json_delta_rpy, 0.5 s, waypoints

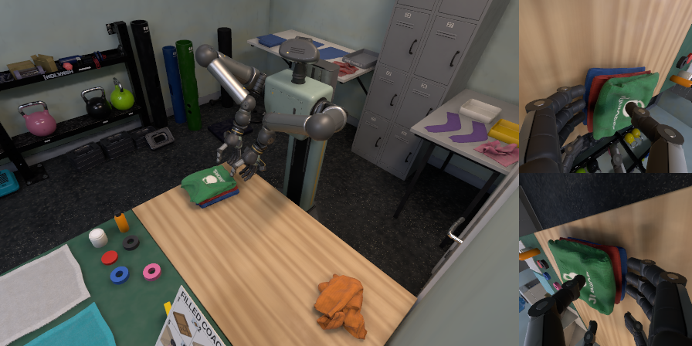R 449 -98 895, 57 5 -82, -81 19 -55, 60, tips 0 -39 145, 23 40 147, 0 38 147, -23 37 147. L 472 25 899, 52 -25 -82, 83 -9 55, 59, tips 0 39 145, 23 -38 147, 0 -38 147, -23 -38 147. Base. Camera 1161 801 1824, -55 -51 -66, -70 71 3

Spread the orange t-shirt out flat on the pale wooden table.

{"right": {"position": {"x": -7.0, "y": -12.2, "z": 63.7}, "rotation": {"roll": 4.0, "pitch": 19.0, "yaw": 2.1}, "grip": 0.48, "thumb": {"thumb_x": 0.0, "thumb_y": 0.2, "thumb_z": 0.0}, "index": {"index_x": 0.0, "index_y": -1.1, "index_z": 0.0}, "middle": {"middle_x": 0.0, "middle_y": 0.1, "middle_z": 0.0}, "ring": {"ring_x": 0.0, "ring_y": -0.1, "ring_z": 0.0}}, "left": {"position": {"x": -3.5, "y": 11.5, "z": 63.4}, "rotation": {"roll": 2.8, "pitch": 18.8, "yaw": -1.3}, "thumb": {"thumb_x": 0.0, "thumb_y": 0.1, "thumb_z": 0.0}, "index": {"index_x": 0.0, "index_y": 0.1, "index_z": 0.0}, "ring": {"ring_x": 0.0, "ring_y": 0.1, "ring_z": 0.0}}, "base": {"forward": 0.0, "left": -0.1, "turn_left": 0.0}}
